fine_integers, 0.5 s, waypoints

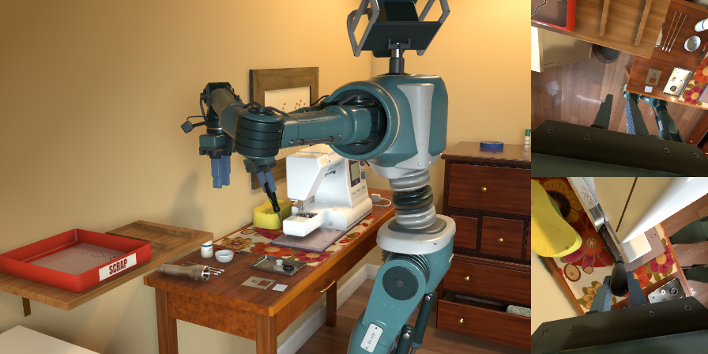R 512 -192 951, -27 -18 -95, -94 27 22, 25. L 359 328 1095, 1 0 -100, 1 -100 0, 24. Base. Camera -365 1397 1382, 48 -85 -21, -87 -49 -2
51239,-19198,95108,17243,-22225,-362,2529,35853,32763,109533,31370,100,91,2427,0,0,0

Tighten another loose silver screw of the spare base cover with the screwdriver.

51446,-19146,95024,26780,-10092,-2822,26,35833,32749,109498,31369,100,92,2478,-18,-6,0
